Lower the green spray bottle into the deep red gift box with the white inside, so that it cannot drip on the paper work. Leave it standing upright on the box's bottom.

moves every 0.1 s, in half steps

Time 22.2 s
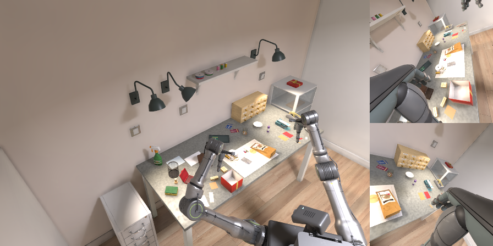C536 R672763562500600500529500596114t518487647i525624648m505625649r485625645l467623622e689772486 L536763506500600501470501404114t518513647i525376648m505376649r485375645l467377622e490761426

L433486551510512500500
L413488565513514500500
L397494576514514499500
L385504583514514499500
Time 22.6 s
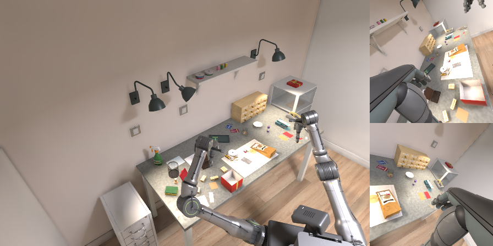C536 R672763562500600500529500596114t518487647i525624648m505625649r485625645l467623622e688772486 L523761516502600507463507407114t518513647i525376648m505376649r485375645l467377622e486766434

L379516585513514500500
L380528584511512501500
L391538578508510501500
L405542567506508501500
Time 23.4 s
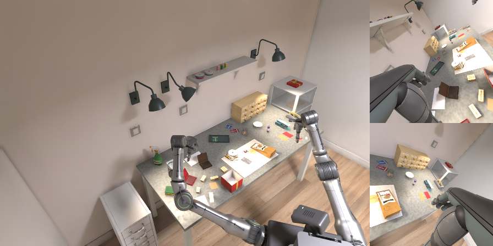C536 R672763563500600500529500596114t518487647i525624648m505625649r485625645l467623622e689772486 L494771538504599514454514412114t518513647i525376648m505376649r485375645l467377622e479782453

hold
hold
hold
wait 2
L502498496
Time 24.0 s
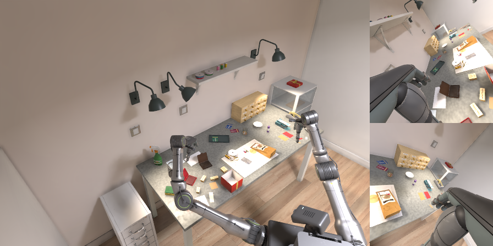C536 R672763562500600500529500596114t518487647i525624648m505625649r485625645l467623622e689772486 L493771538503599514454514412114t518513647i525376648m505376649r485375645l467377622e479782453

L503496495
hold
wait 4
L500498497
L494496499503500500500
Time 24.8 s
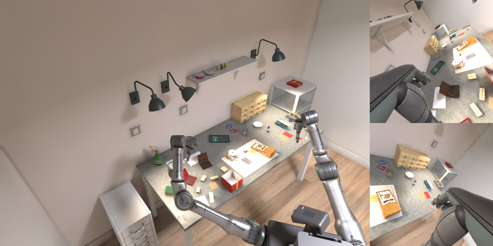C536 R672763562500600500529500596114t518487647i525624648m505625649r485625645l467623622e689772486 L493771538503599514454514412114t518513647i525376648m505376649r485375645l467377622e479782453

L488494502506502501500
L481494508510502502500
L473492511511502504500
L467492516514502504500
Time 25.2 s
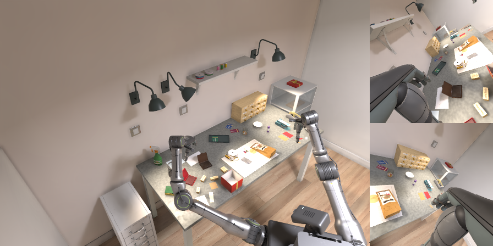C536 R672763562500600500529500596114t518487647i525624648m505625649r485625645l467623622e689772486 L490770539503598518453517414114t518513647i525376648m505376649r485375645l467377622e478785455

L464490519517504505500e497522528
L462490523517504505500e499532540
L460490527518504506500e499534547
L461492531518504506500e503532552
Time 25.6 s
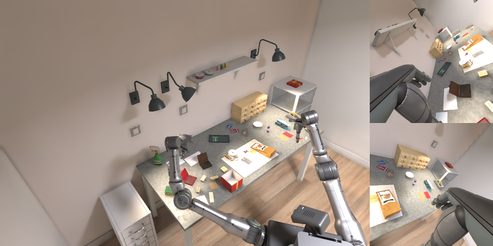C536 R672763562500600500529500596114t518487647i525624648m505625649r485625645l467623622e689772486 L484769544501596527451524416114t518513647i525376648m505376649r485375645l467377622e478788460

L464492535518506506500e507530553
L469492538518506506500e510526556
L475490539516506507500
L479490538513504507500
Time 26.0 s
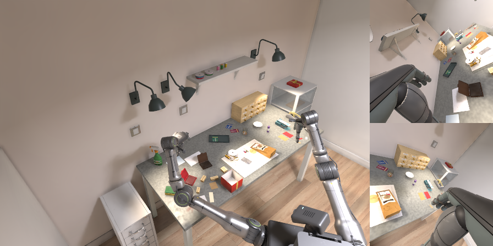C536 R672763562500600500529500596114t518487647i525624648m505625649r485625645l467623622e689772486 L478768550499593536447530421114t518513647i525376648m505376649r485375645l467377622e479792468

L486490537513504507500
L491490533511504507500
L494490531511504507500
L497490525508504507500
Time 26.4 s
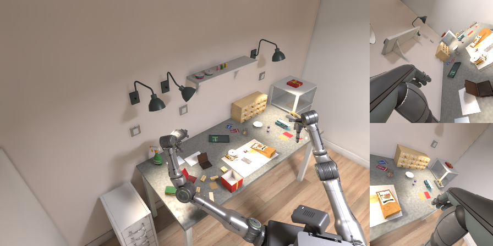C536 R672763562500600500529500596114t518487647i525624648m505625649r485625645l467623622e689772486 L476767556497591542444533424114t518513647i525376648m505376649r485375645l467377622e482794476

L501492520507504505500
L501492514
hold
hold
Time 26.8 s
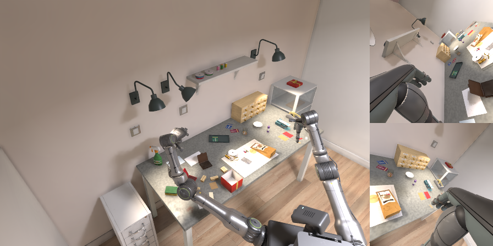C536 R672763562500600500529500596114t518487647i525624648m505625649r485625645l467623622e689772486 L476766560496589544442534426114t518513647i525376648m505376649r485375645l467377622e484794480

hold
hold
L488496502499500498500t500498501i500502501m500502500r500502500l500502501
L481496505496502495500t500494501i500506501m500506500r500506500l500504502
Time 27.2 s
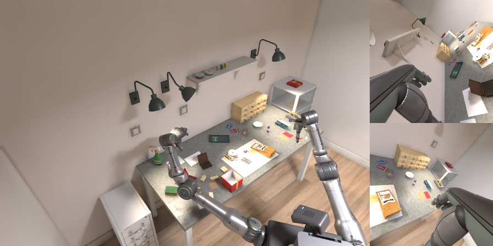C536 R672763562500600500529500596114t518487647i525624648m505625649r485625645l467623622e689772486 L475765560496590544442534426114t518511647i525377649m505376649r485376645l467378623e485793481

L475496510492502493500t500491501i500509501m500509500r500509500l500506503
L474496513489500493500t500490500i500510500m500511500r500510500l500507503
L474496516489498496500t500490500i500510500m500511500r500511500
L471500518489494499500t500490500i500510500m500511500r500511500l500504502
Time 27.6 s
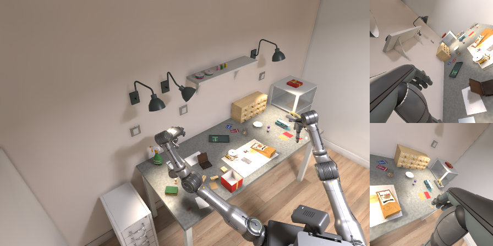C536 R672763563500600500529500596114t518487647i525624648m505625649r485625645l467623622e689772486 L470765562500592540444533424091t518499648i525391650m505390649r485389645l467386626e492787488

L462504523490488503500t500489500i500510500m500511500r500511500l500505502
L456508525489482509500t500489500i500510500m500511500r500511500l500507503
L448512532488474517500t500489500i500510500m500510500r500510500l500510503
L442516534487468526500t500491500i500503500m500502500r500505500l500510502
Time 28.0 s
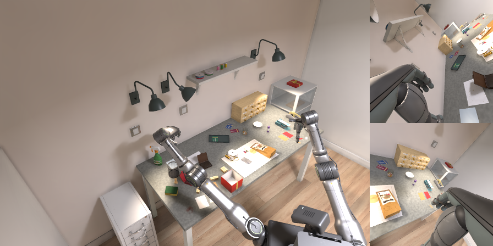C536 R672763562500600500529500596114t518487647i525624648m505625649r485625645l467623622e689772486 L464767566496594535449528418068t518487648i525402650m505402649r485401645l467393629e499776490

L441518538488464533500t500502500m500501500r500501500l500503501
L439520539488462536500t500501500i500501500m500502500r500502500l500503500
L439522539489462537500t500497500m500501500l500504500
L439524536490462539500t501479497i500511499m500505499
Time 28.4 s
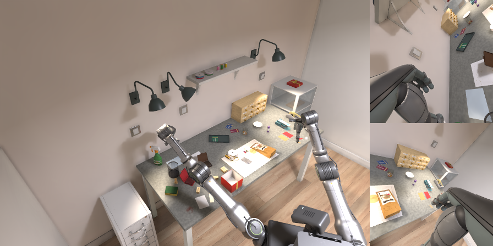C536 R672763562500600500529500596114t518487647i525624648m505625649r485625645l467623622e689772486 L452772573471593523465512407061t518483648i525404650m505404649r485405645l467401630e504771492

L442526534491464540500t499500500i500501500m500501500l500499499
L444530532491466540500t499504500i500499500m500501500l500500499
L455530526495470538500t499510501i500496500
L464528519496474534500l500502500
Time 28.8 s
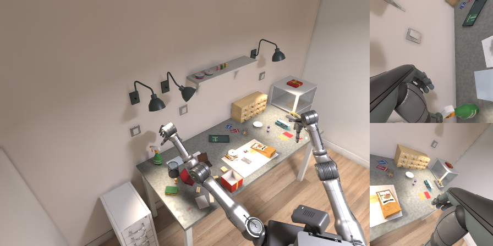C536 R672763563500600500529500596114t518487647i525624648m505625649r485625645l467623622e689772486 L443776577452587513479503402059t517483648i525406649m505406649r485405645l467402629e505780499

L473524511498480530500
L482520507500484523500
L491512502501490517500
L497504500
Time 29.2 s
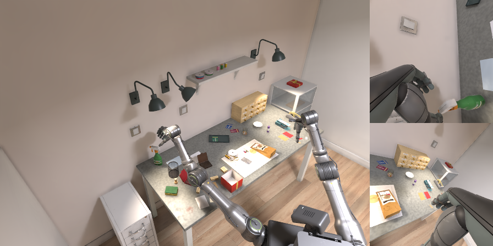C536 R672763563500600500529500596114t518487647i525624648m505625649r485625645l467623622e689772486 L438779579439579506489500401060t517483648i525406649m505405649r485405645l467403630e501792502

hold
hold
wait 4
R500496497
R500492497e497492500 Le497502500
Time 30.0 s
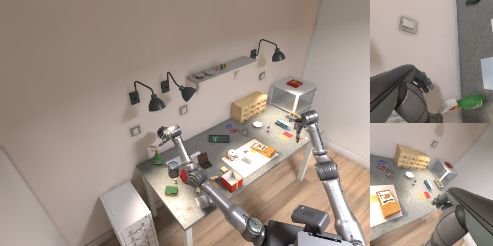C536 R672763563500600500529500596114t518487647i525624648m505625649r485625645l467623622e689772486 L438779579437578506490500400060t517483648i525406649m505405649r485405645l467403630e500793502

R500488497e497490497
R502486496e498488501 L500498497
R502486496e497486500
R503484497e497484500 Le488504494
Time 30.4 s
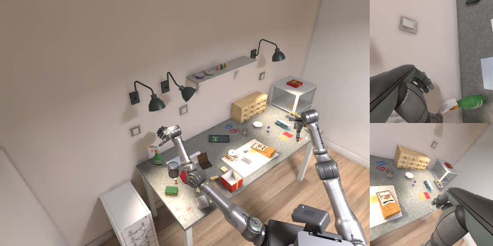C536 R672761563500600500529500596114t518487647i525624648m505625649r485625645l467623622e689771486 L438779579437577506490500400060t517483648i525406649m505405649r485405645l467403630e499794501

R502480496e497480500 Le488502494
R502476496e497478500 Le484502493
R502474496e496476498 Le482502491
R500474497e496474498 Le481500489
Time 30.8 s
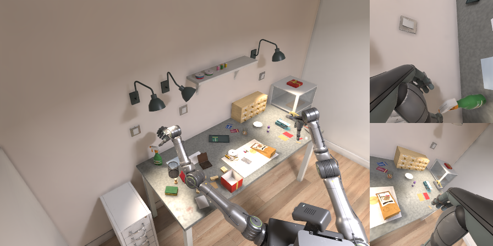C536 R672758562500600500529500596114t518487647i525624648m505625649r485625645l467623622e689767486 L438779579437577506490500400060t517483648i525406649m505405649r485405645l467403630e496794500

R500472497e496470498 Le480500488
R500468497e496468498 L502498496e479498486
R502466496e496466498 Le479496484
R502464496e497464500 Le476494480
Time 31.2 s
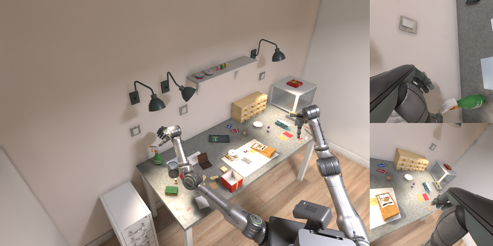C536 R672754563500600500529500596114t518487647i525624648m505625649r485625645l467623622e689763486 L438779579437577506490500400060t517483648i525406649m505405649r485405645l467403630e492794497

R502462496e497462500 Le475490479
R502460496e497460500 Le476488476
R502458496e496458498 Le474484475
R503456497e496456498 Le476482473
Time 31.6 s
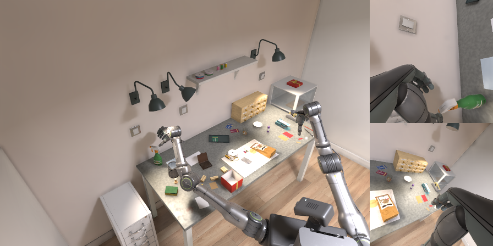C536 R672748562500600500529500596114t518487647i525624648m505625649r485625645l467623622e689757486 L438780579437577506490500400060t517483648i525406649m505405649r485405645l467403630e488792493

R503454497e496454498 Le475478472
R502452496e496452498 Le475474469
R502450496e494452499 Le475470469
R500450497e494450499 Le475468466
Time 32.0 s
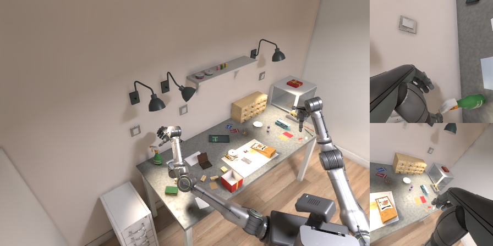C536 R672740563500600500529500596114t518487647i525624648m505625649r485625645l467623622e689749486 L438779579437577506490500400060t517483648i525406649m505405649r485405645l467403630e484787487

R500448497e494448499 L503498497e478464466
R500448497e494448499 Le478460466
R502446496e496446498 Le480456465
R502444496e497446500 Le481454467
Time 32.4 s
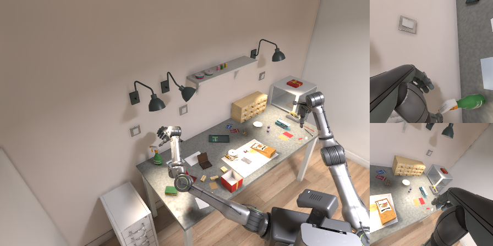C536 R672732563500600500529500596114t518487647i525624648m505625649r485625645l467623622e689741486 L438780579437577506491500400060t517483648i525406649m505405649r485405645l467403630e480781481

R502444496e496444498 Le482450468
R502444496e496444498 Le483448470
R502444496e496442498 Le485446471
R502442496e496442498 Le487446474
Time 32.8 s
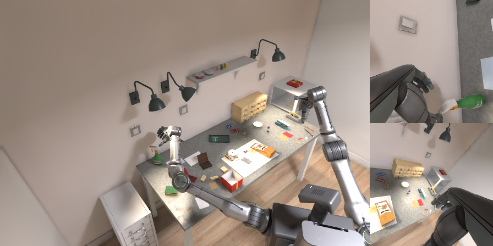C536 R672723563500600500529500596114t518487647i525624648m505625649r485625645l467623622e689732486 L438780579437577506490500400060t517483648i525406649m505405649r485405645l467403630e477772475

R502442496e496442498 Le488444476
R502440496e496440498 L502498496e491446479
R502442496e496440498 Le492446481
R502442496e495440497 Le492448483
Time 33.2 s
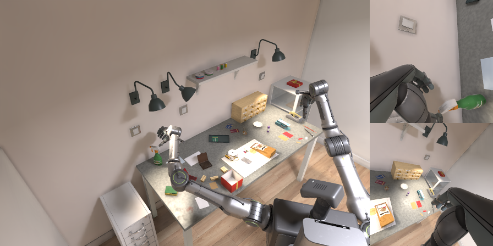C536 R672714563500600500529500596114t518487647i525624648m505625649r485625645l467623622e689723486 L438780579437577506491500400060t517483648i525406649m505405649r485405645l467403630e475761470

R502442496e495440497 Le493452488
R502440496e495440497 Le494456489
R502440496e496440498 Le494458492
R502442496e494442499 Le495460494
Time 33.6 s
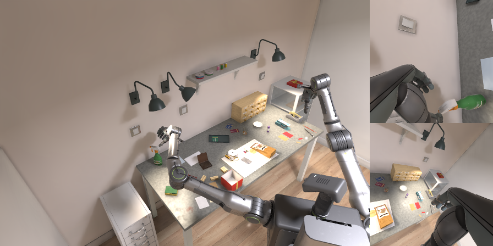C536 R672704563500600500529500596114t518487647i525624648m505625649r485625645l467623622e689714486 L438780579437577506490500400060t517483648i525406649m505405649r485405645l467403630e474752467

R502442496e494444499 Le493464495
R502444496e496444501 Le495468497
R502444496e496444501 Le493474498
R502446496e494446499 Le494478499
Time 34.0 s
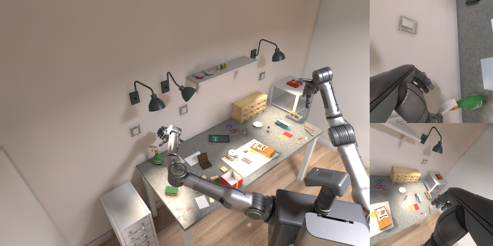C536 R672695563500600500529500596114t518487647i525624648m505625649r485625645l467623622e689705486 L438780579437577506490500400060t517483648i525406649m505405649r485405645l467403630e473744466

R502448496e494446499 Le494484499
R502448496e493446498 Le494488502
R502448496e495448497 Le494490502
R502450496e495448497 Le495494504
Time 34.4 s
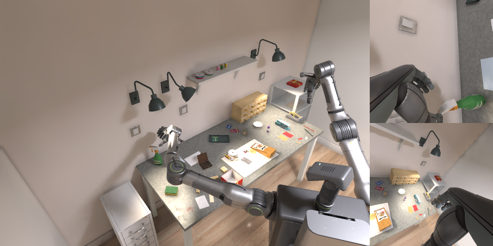C536 R672688563500600500529500596114t518487647i525624648m505625649r485625645l467623622e689697486 L438780579437577506490500400060t517483648i525406649m505405649r485405645l467403630e472739465

R502452496e495450497 Le495494504
R502454496e495452497 Le495498504
R502454496e494454499 L502496496500502500500e498498504
R501456494e494456499 Le498500504
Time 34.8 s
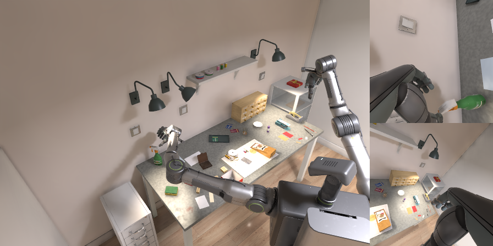C536 R672680563500600500529500596114t518487647i525624648m505625649r485625645l467623622e689689486 L438780579437577506490500400060t517483648i525406649m505405649r485405645l467403630e471737465

R501458494e494458499 Le498502504
R503460495e495460497 L501496494e498504504
R502462496e495460497 Le499504506
R503464495e495462497 Le499504506
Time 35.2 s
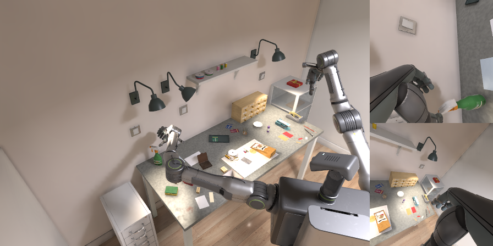C536 R672674563500600500529500596114t518487647i525624648m505625649r485625645l467623622e689683487 L438780579437578506490500401060t517483648i525406649m505405649r485405645l467403630e471735465

R502466496e495464497 Le501506504
R502470496e495468497 Le501506504
R502472496e495468497 Le502508506
R501474494e495472497 Le502508506
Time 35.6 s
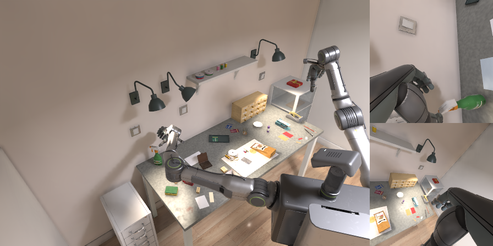C536 R672669563500600500529500596114t518487647i525624648m505625649r485625645l467623622e689678487 L438780579437577506490500401060t517483648i525406649m505405649r485405645l467403630e471733464

R501476494e495474497
R501478494e495476497 L502494496
R503480495e495478497
R503482495e495480497
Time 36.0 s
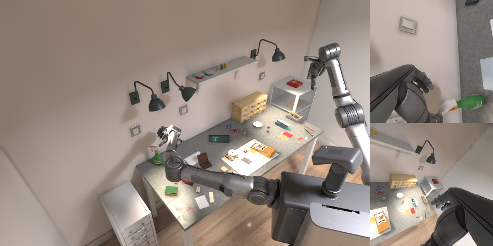C536 R672665563500600500529500596114t518487647i525624648m505625649r485625645l467623622e689675487 L438780579437577506490500401060t517483648i525406649m505405649r485405645l467403630e471733464

R503486495e495482497
R502488496e495486497
R502492496
R502494496
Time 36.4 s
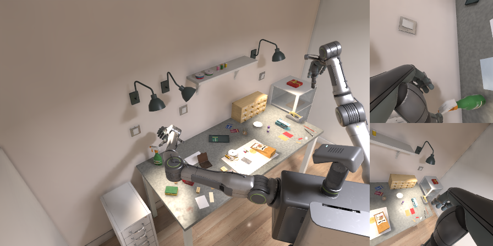C536 R672663563500600500529500596114t518487647i525624648m505625649r485625645l467623622e689673487 L438780579437578506489500401060t517483648i525406649m505405649r485405645l467403630e471732464

hold
hold
L491510495500502500500t500497500i500503500m500503500r500503500l500504500
L479528496501506502500t500493500i500507500m500506500r500507500l500508500
L462552497501510502500t500490500i500510500m500509500r500510500l500510500
